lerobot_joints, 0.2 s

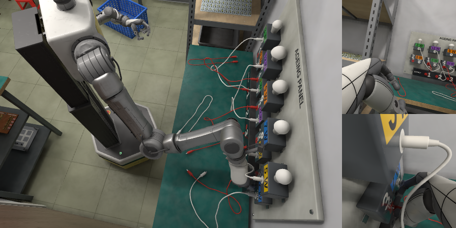R joints 11 38 28 95 0 -98 112, 479 -768 999, 58 -15 -80, -56 -79 -26, 0, tips 18 41 123, 27 61 124, 7 49 68, -12 46 60. L joints -31 21 4 140 83 -48 -7, 358 186 940, 17 -84 -52, -90 8 -43, 11, tips 17 -32 122, 18 -70 124, 7 -47 80, -11 -44 71. Torso joints 797. Base. Camera 143 -787 1868, 15 42 -90, 92 -38 -2
{"right_j1.pos": 10.8, "right_j2.pos": 38.5, "right_j3.pos": 27.9, "right_j4.pos": 94.7, "right_j5.pos": 0.2, "right_j6.pos": -97.9, "right_j7.pos": 112.1, "right_grip.pos": 0, "right_thumb_x.pos": 18.0, "right_thumb_y.pos": 41.0, "right_thumb_z.pos": 122.6, "right_index_x.pos": 27.3, "right_index_y.pos": 61.0, "right_index_z.pos": 123.7, "right_middle_x.pos": 7.1, "right_middle_y.pos": 48.6, "right_middle_z.pos": 67.7, "right_ring_x.pos": -11.6, "right_ring_y.pos": 46.2, "right_ring_z.pos": 59.9, "left_j1.pos": -30.9, "left_j2.pos": 20.7, "left_j3.pos": 4.0, "left_j4.pos": 139.7, "left_j5.pos": 82.8, "left_j6.pos": -48.4, "left_j7.pos": -7.3, "left_grip.pos": 10, "left_thumb_x.pos": 16.5, "left_thumb_y.pos": -31.6, "left_thumb_z.pos": 122.2, "left_index_x.pos": 17.8, "left_index_y.pos": -70.2, "left_index_z.pos": 123.9, "left_middle_x.pos": 7.1, "left_middle_y.pos": -47.1, "left_middle_z.pos": 79.6, "left_ring_x.pos": -10.8, "left_ring_y.pos": -43.9, "left_ring_z.pos": 70.9, "t1.pos": 796.8, "forward.pos": 0.0, "left.pos": 0.0, "turn_left.pos": 0.0}

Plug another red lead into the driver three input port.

{"right_j1.pos": 11.4, "right_j2.pos": 38.7, "right_j3.pos": 27.5, "right_j4.pos": 93.6, "right_j5.pos": 0.2, "right_j6.pos": -97.1, "right_j7.pos": 112.1, "right_grip.pos": 0, "right_thumb_x.pos": 19.6, "right_thumb_y.pos": 57.5, "right_thumb_z.pos": 115.5, "right_index_x.pos": 22.1, "right_index_y.pos": 46.4, "right_index_z.pos": 115.8, "right_middle_x.pos": 7.1, "right_middle_y.pos": 47.9, "right_middle_z.pos": 68.3, "right_ring_x.pos": -11.6, "right_ring_y.pos": 46.3, "right_ring_z.pos": 59.8, "left_j1.pos": -30.7, "left_j2.pos": 20.7, "left_j3.pos": 3.9, "left_j4.pos": 139.6, "left_j5.pos": 82.5, "left_j6.pos": -48.4, "left_j7.pos": -7.1, "left_grip.pos": 11, "left_thumb_x.pos": 16.1, "left_thumb_y.pos": -31.8, "left_thumb_z.pos": 122.2, "left_index_x.pos": 17.9, "left_index_y.pos": -70.5, "left_index_z.pos": 123.0, "left_middle_x.pos": 7.1, "left_middle_y.pos": -47.2, "left_middle_z.pos": 79.8, "left_ring_x.pos": -10.8, "left_ring_y.pos": -44.0, "left_ring_z.pos": 70.8, "t1.pos": 796.7, "forward.pos": 0.0, "left.pos": 0.0, "turn_left.pos": 0.0}
